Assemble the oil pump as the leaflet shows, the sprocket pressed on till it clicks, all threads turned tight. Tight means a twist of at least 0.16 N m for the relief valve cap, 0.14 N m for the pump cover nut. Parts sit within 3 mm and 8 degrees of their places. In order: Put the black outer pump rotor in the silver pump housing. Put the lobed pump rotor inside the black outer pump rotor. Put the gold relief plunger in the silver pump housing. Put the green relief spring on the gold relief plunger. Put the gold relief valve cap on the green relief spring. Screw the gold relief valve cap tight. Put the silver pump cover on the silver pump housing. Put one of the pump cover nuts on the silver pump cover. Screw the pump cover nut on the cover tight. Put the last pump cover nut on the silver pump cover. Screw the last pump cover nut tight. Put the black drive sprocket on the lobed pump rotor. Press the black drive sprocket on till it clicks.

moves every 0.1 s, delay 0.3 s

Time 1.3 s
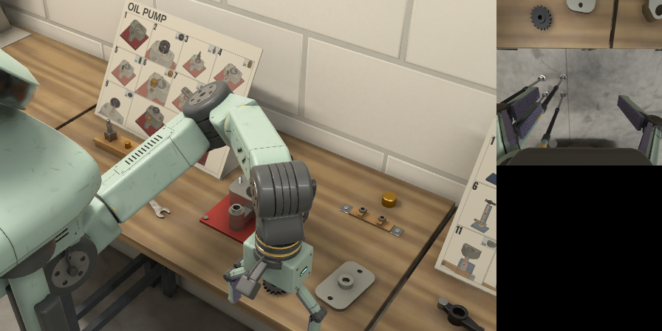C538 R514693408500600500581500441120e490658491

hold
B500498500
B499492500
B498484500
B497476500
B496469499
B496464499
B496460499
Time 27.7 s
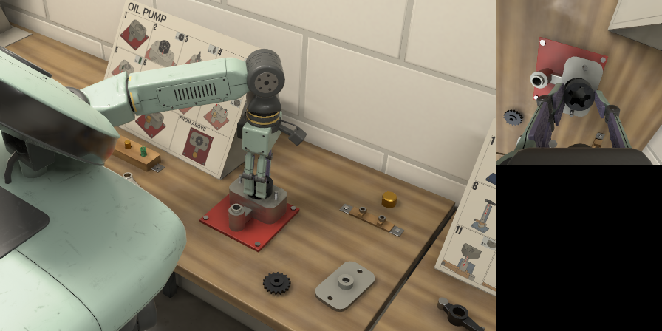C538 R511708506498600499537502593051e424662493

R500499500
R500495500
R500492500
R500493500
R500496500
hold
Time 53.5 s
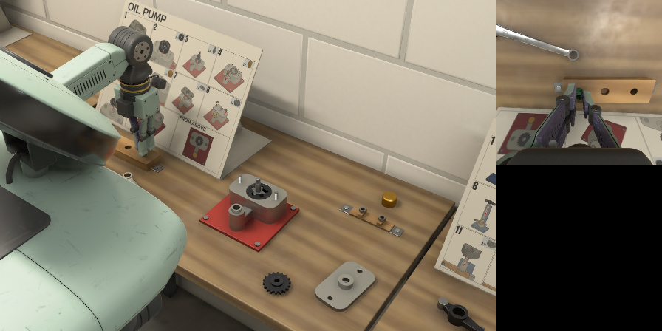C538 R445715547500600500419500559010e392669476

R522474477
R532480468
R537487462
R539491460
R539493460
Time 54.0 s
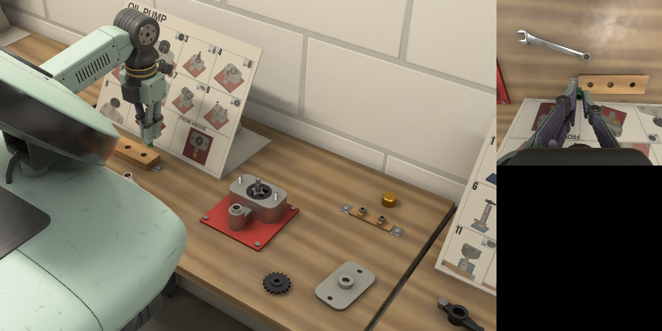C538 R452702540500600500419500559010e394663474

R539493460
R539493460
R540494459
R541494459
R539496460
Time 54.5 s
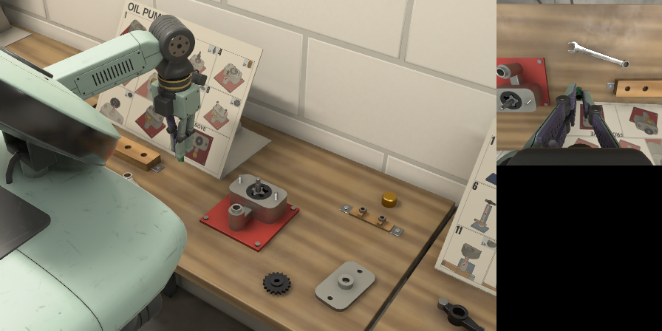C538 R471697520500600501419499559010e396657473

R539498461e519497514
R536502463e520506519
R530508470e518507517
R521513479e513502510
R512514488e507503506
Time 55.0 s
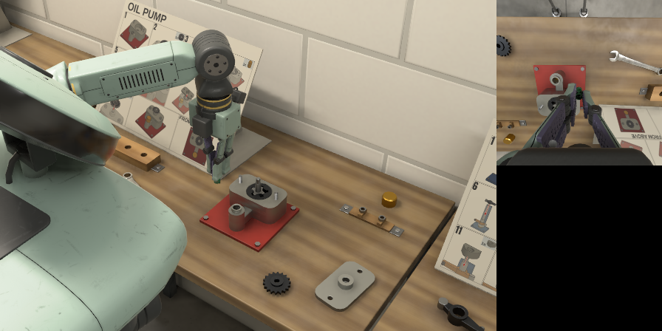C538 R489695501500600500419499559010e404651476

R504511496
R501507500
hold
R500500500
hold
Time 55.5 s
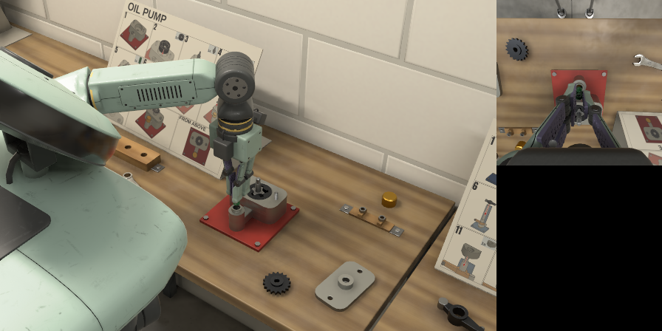C538 R498701491500600500419500559010e410653482

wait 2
R500503500
R500505500501500499500
R500506500
R499507500
R500509500
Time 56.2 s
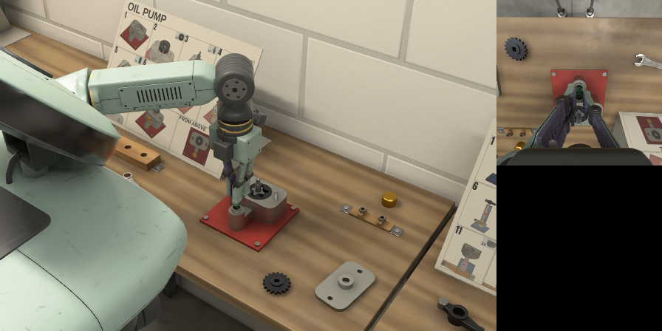C538 R499702491500600500419500559010e410653482

R500512500
R500511500
R500509500
hold
hold
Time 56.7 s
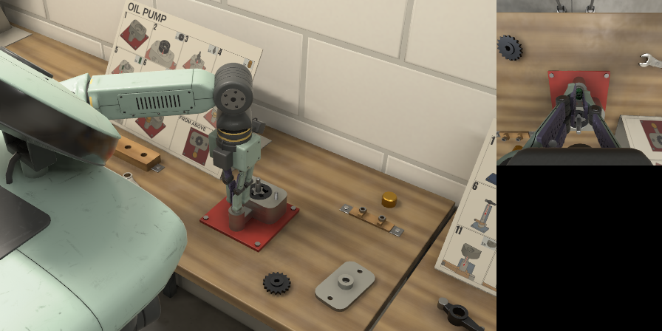C538 R498707491501600501419500559010e409655482

hold
R500500500500500500511
hold
hold
hold
hold
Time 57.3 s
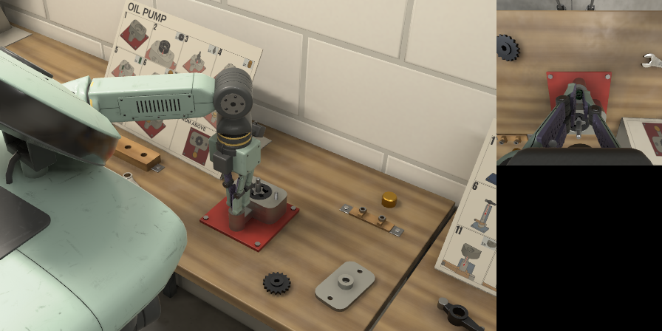C538 R498708491501600501419500559010e408656483

hold
R500494500
R501487500
R507476502
R516470504500500500523
R531474508500499500500e534493516
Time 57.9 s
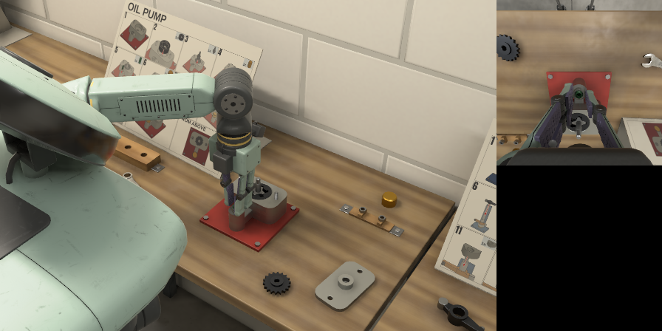C538 R498708491501600501419500559021e408656482

R544485511e547503525
R551498513e552505524
R553506513500499500500
R553508513
R553509514500499500500
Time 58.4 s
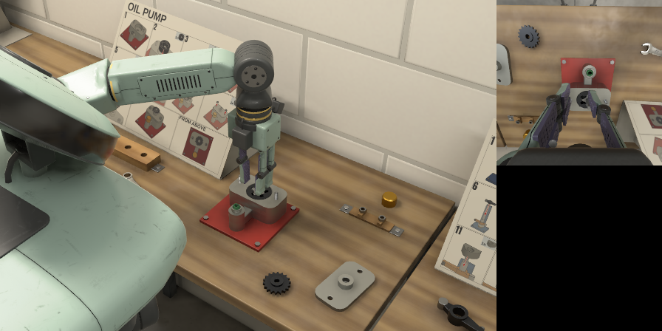C538 R510696494501600500419500559035e421652488

R553509514
R553509513501499500500
R552509513
R553509514501499499500
R552510514
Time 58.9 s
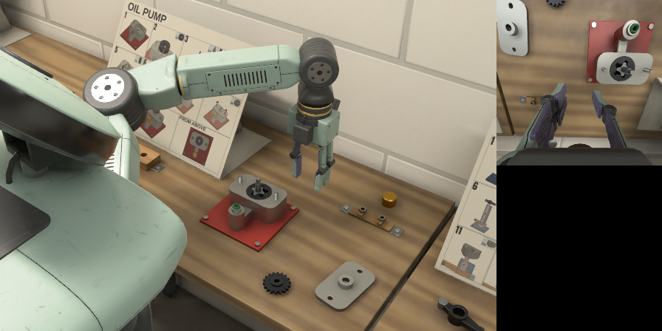C538 R537699501500600499418500558044e449653494

R552512514501499499500
R549515513501499499500
R545518512
R534521509
R523523506
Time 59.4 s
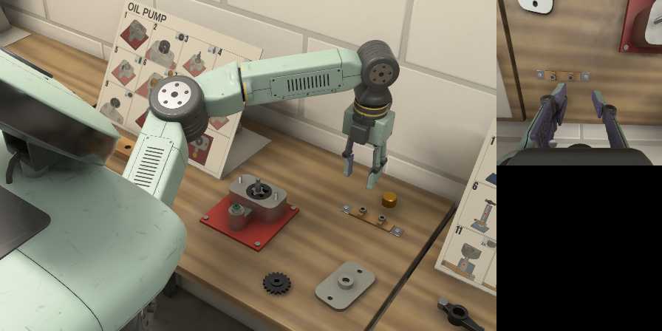C538 R564704507499600499417500556044e477658493

R511519504501499499500
R503514502
R500507501
hold
hold
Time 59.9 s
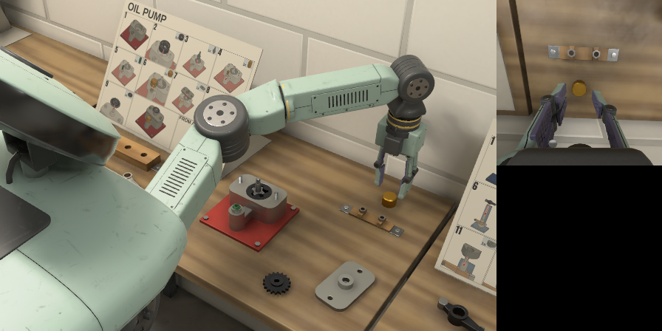C538 R580714511500600500417500555044e493665489

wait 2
R500506500500501500500
R500512500
R499515500
R500513500
R500507500
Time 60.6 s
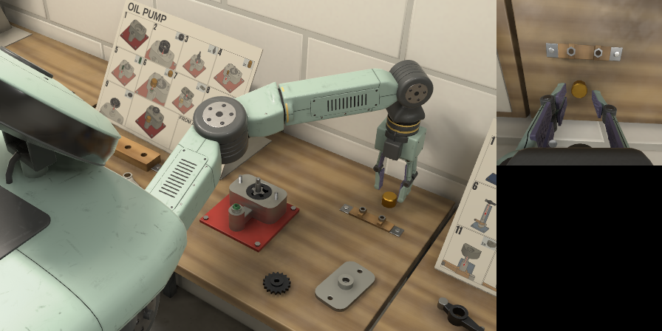C538 R580716511500600500417500555044e492666489

hold
hold
R500500500500500500460
R500500500500500500460
R500500500500500500460
R500500500500500500460
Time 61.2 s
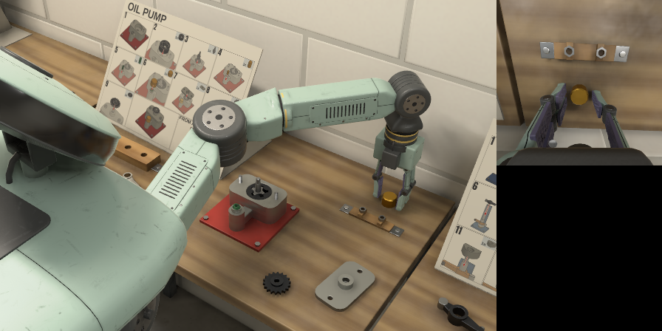C538 R580721511500600500417500556044e492668490

hold
hold
hold
hold
hold
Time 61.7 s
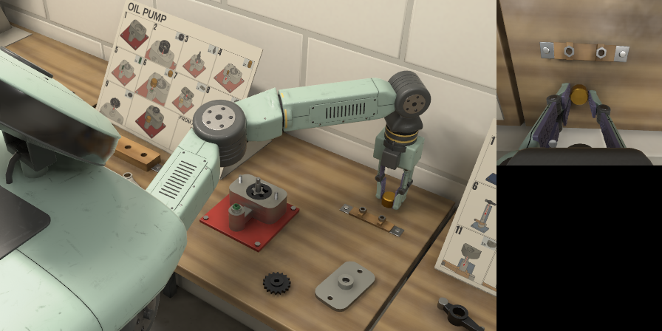C538 R580721511500600500417500556030e492668490

hold
R499494500
R496486499500497500500
R484476496500490500500
R471470492500481500500
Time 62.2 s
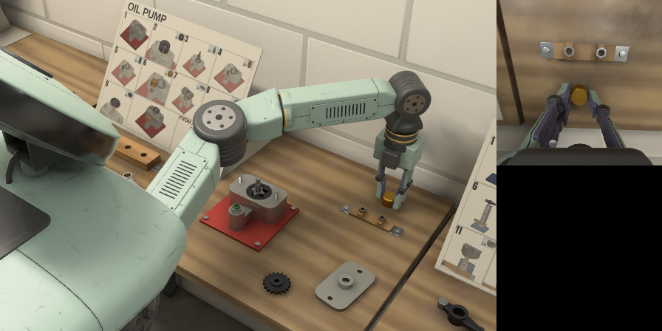C538 R580721511500600500417500556030e492668490

R458471489500473500500
R450475487499467500500
R445480486499464501500e444479505
R443483486499463501500e444491506
R443485486499462501500e444493502
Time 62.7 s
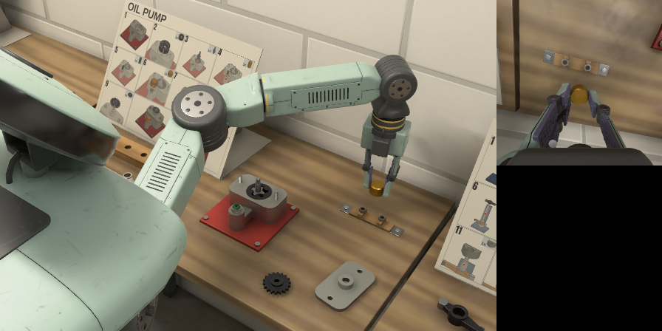C538 R569710508501600501406500535030e480660492

R444486486498462500500e445496499
R443485485499462501500e446497496
R443485485499463501500
R443487485499463501500e446495488
R443489486499462501500e446500486
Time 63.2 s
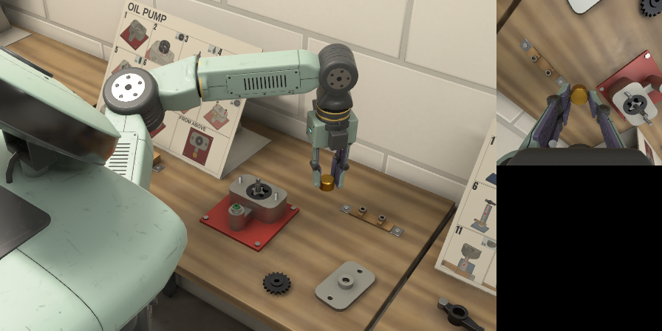C538 R541702502501600501404501471030e451653494

R443493486499462500500e446500481
R447500487499465500500
R459510489499473501500
R470518492499480501500
R486518497499490501500
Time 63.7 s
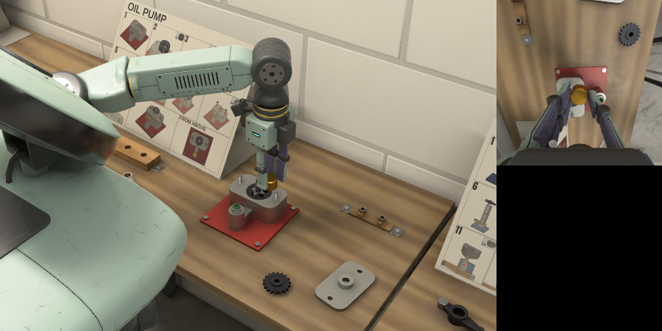C538 R512696495501600501442501418030e423652488

R494514499
R499507500
hold
hold
R500503500
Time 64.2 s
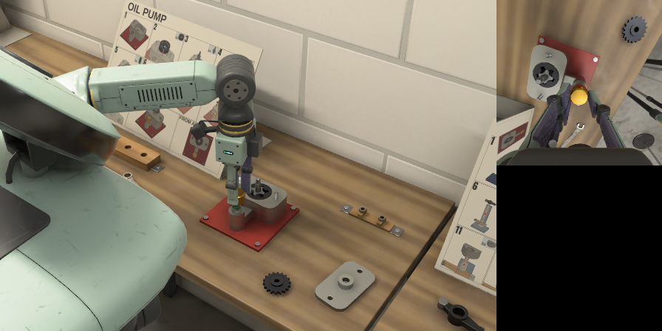C538 R499703491499600500469500405030e410652481

R500507500
R500509500
R500507500
R500505500
R500504500
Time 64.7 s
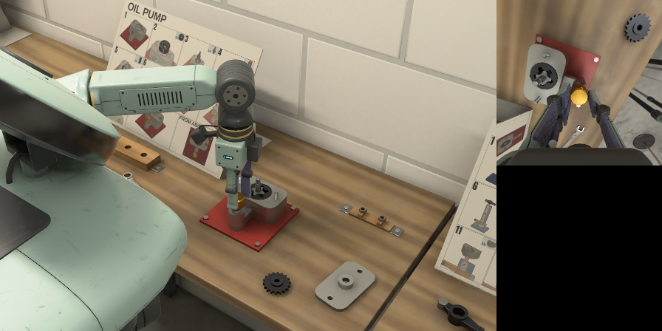C538 R499705491500600500469500405030e409653481

R500502500500500499500
hold
hold
R500501500500524500500e500515508
R500501501500549500500
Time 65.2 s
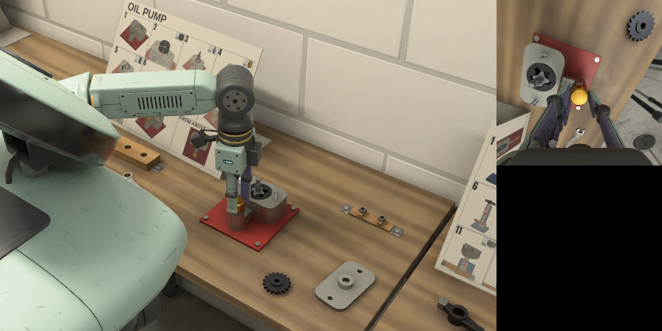C538 R498707491500600500469500405030e409654482

R501501501500562500500
R501501501500563499500e502520509
R501501500500564499500e501515506
R501501500500564500500e500502501
R501500500500564500500e500502501
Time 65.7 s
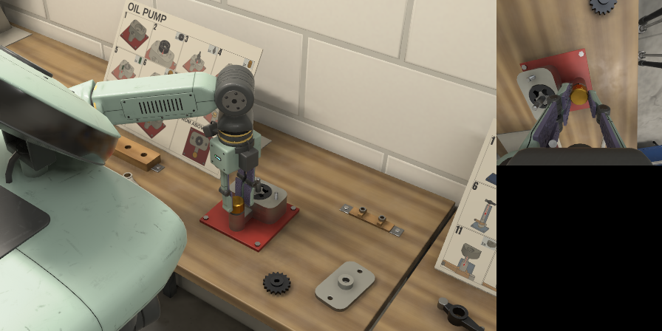C538 R498707491500600500418500443030e410661486

R501500500500562499500e500501500
R501500500500562500500e499500500
R501500500500564500500e501501501
R501500500500563499500e499500499
R500500500500563500500e500503501
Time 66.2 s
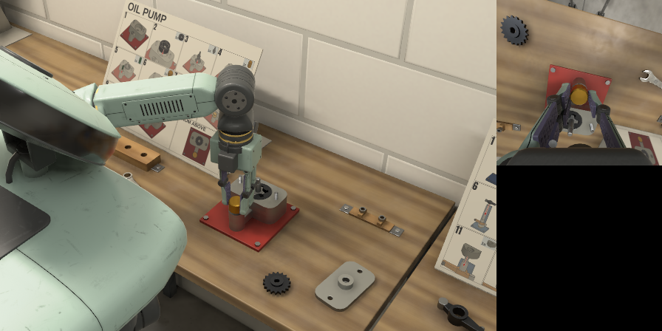C538 R499707491500600500408500539030e410664487

R500500500500562500500e500499500
R500500500500563500500e500502501
R500500500500564500500e500500500
R500500500500562500500e500499499
R500500500500563500500e500501500
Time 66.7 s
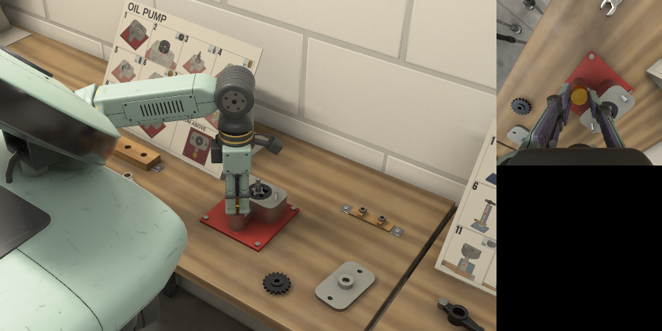C538 R499707491500600500507500600030e410665487

R500500500500563500500e500500500
R500500500500562500500e500497499
R500500500500562500500e499498499
R500500500500563500500e499496498
R500500500500564500500e500502501
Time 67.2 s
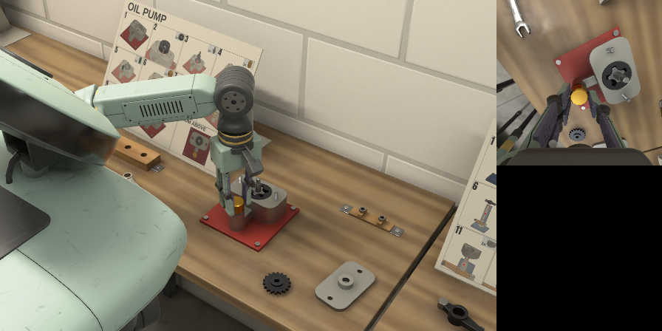C538 R499707491500600500593500538030e410665487

R500500500500563500500e499500500
R500500501500563500500e501507503
R500500501500563500500
R500500501500558500500
R500500501500539500500
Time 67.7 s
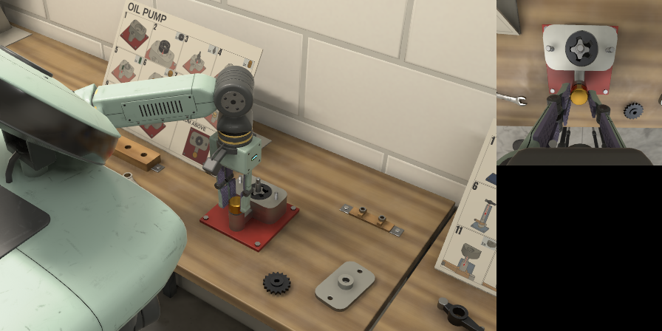C538 R498707491500600500574500433030e410665487

R500500500500516500510
R500500500500503500509
hold
hold
R500500500500496500500
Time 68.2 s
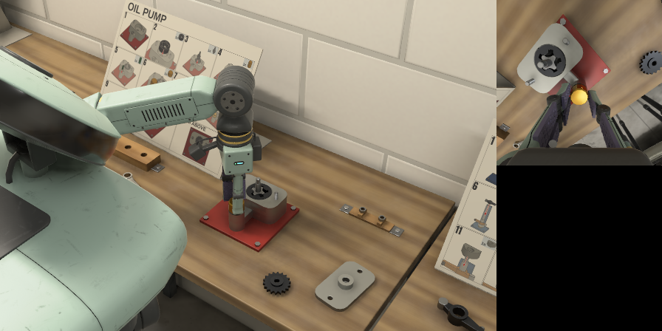C538 R498707491500600500516500401032e412673490

R501500500500476500500e496487495
R501500500500454500500
R500500500500441500500
R500500500500439500500
R500500500500439500500e495471486
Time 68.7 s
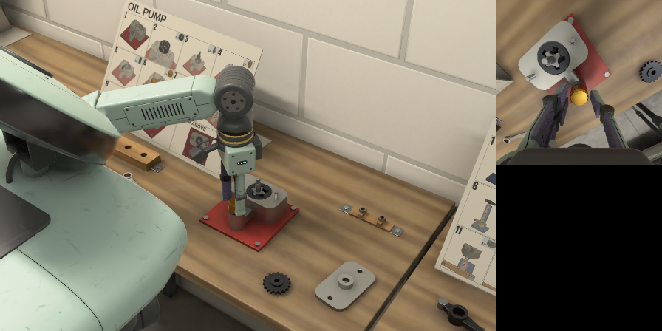C538 R499708491500600500537500407039e412671490

R500499500500439500500
R500499500500439500500e498485492
R500500501500438500500e498499499
R500501500500439500500e499501500
R500500500500439500500e499501500
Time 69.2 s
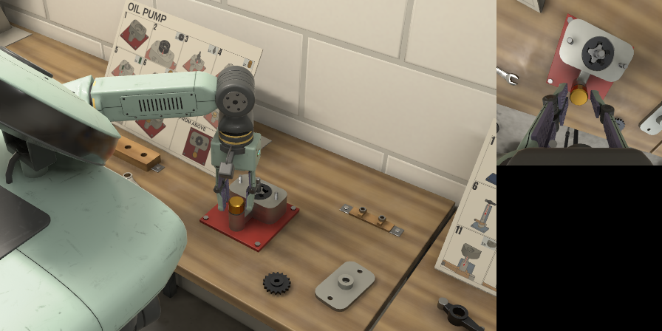C538 R499707491500600500599500488039e409657483

R500499500500440500500e499503501
R500500500500439500500e499500500
R500500500500439500500e500501501
R500500500500440500500e499497498
R500500500500439500500e500500500
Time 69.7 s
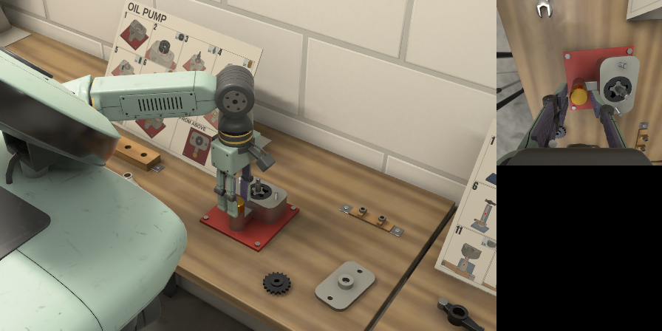C538 R499707491500600500557500582039e409656483

R499500500500440500500e500503501
R500500500500440500500e500500500
R500500500500438500500e500501500
R500500500500440500500e500502501
R500500500500439500500e500500500
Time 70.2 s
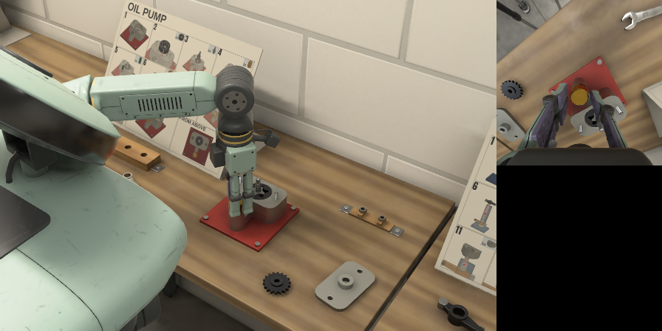C538 R499707491500600500455500589039e409656483

R500500500500439500500e500501501
R500500500500439500500e500496498
R500500500500439500500e500499500
R500500500500439500500e500502501
R500500500500439500500e500500500
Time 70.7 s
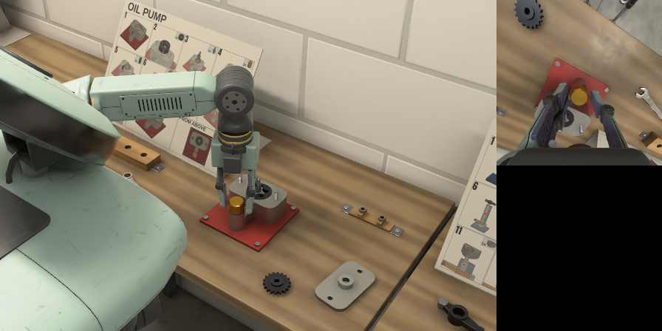C538 R499707491500600500401500513039e409656483

R500500500500442500500
R500500500500454500500
R500500500500470500461e500494497
R500500500499485500500
hold
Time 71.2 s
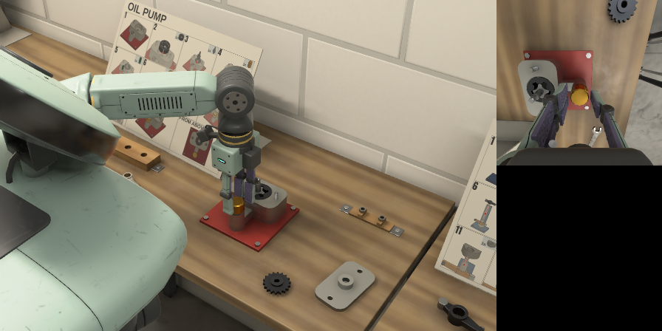C538 R499708491500600500448500415039e409654482

hold
hold
hold
hold
hold
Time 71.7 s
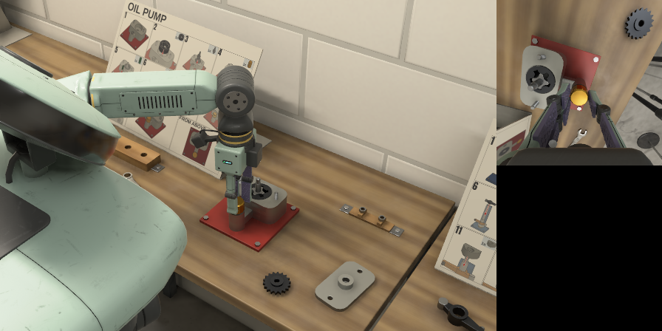C538 R499708491500600500465500406031e409652481

hold
hold
R500500500500524500500
R500500500500549500500e501525513
R500500500500561500500
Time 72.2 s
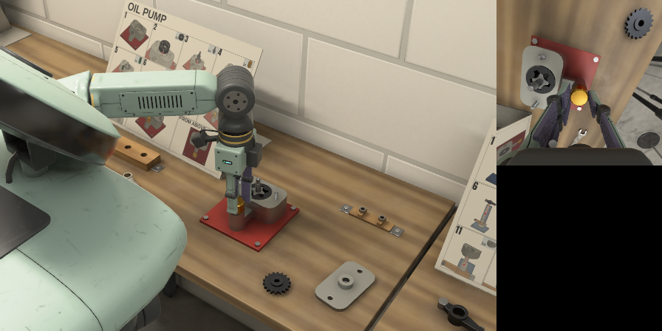C538 R499708491500600500465500406030e409652481

R500500500500561499500
R500500500500562499500e501515506
R500500500500562500500e501506503
R500500500500563499500e500501500
R500500500500562499500e499499499
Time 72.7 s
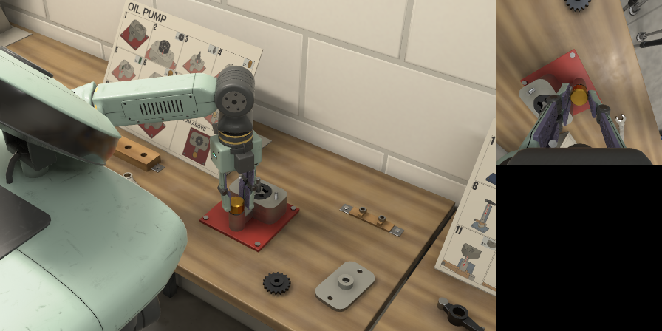C538 R499708491500600500406500467030e410663486

R500500500500564500500e500502501
R500500500500564500500e499500500
R500500500500562500500e500503501
R500500500500563500500e499499499
R500500500500563500500e499499499
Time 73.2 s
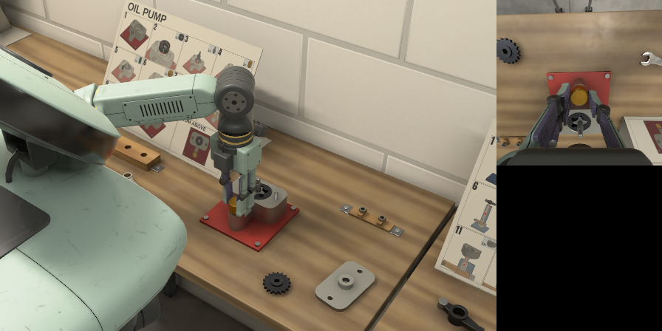C538 R499708491500600500428500570030e410664487

R500500500500563500500e500500500
R500500500500562500500e500500500
R500500500500563500500e500503501
R500500500500562500500e500498499
R500500500500563500500e500501500
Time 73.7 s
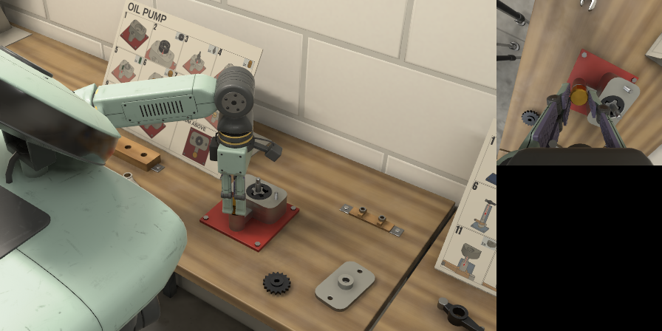C538 R499708491500600500531500595030e410664487

R500500500500563500500e500500500
R500500500500562500500e500500500
R500500500500562500500e501502501
R500500500500563500500e500500500
R500500500500563500500e501502501
